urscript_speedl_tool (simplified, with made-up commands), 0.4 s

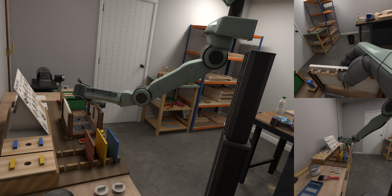R -271 494 1331, -27 68 68, 91 -5 41, 9, tips 19 40 148, 29 68 149, 5 69 150, -16 69 145. Base. Camera 679, 4 29 96, 99 -15 0

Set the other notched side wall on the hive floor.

speedl(in_tool([-0.045, -0.003, 0.042, 0.00, 0.00, 0.00]), a=5)
rq_move(255)
set_thumb([0.003, 0.001, 0.000])
set_index([0.000, 0.000, 0.000])
set_middle([0.000, 0.000, 0.000])
set_ring([0.000, 0.000, 0.000])
set_base([0.000, 0.000, 0.000])
